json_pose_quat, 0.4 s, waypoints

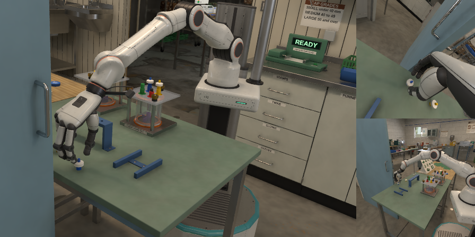R 817 -368 58, -1 -1 -100, 91 -42 0, 40, tips 21 36 177, 34 97 178, 9 97 178, -14 57 94, -30 56 84. Base. Camera 1745 91 611, -92 -16 -37, -21 97 11
{"arm": {"position": [0.817, -0.368, 0.058], "rotation": [0.002, 0.842, 0.540, -0.006], "gripper": 0.040, "thumb": [0.021, 0.036, 0.177], "index": [0.034, 0.097, 0.178], "middle": [0.009, 0.097, 0.178], "ring": [-0.014, 0.057, 0.094], "little": [-0.030, 0.056, 0.084]}, "base": [0.000, 0.000, 0.000]}

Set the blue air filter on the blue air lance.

{"arm": {"position": [0.817, -0.369, 0.032], "little": [-0.030, 0.056, 0.085]}}
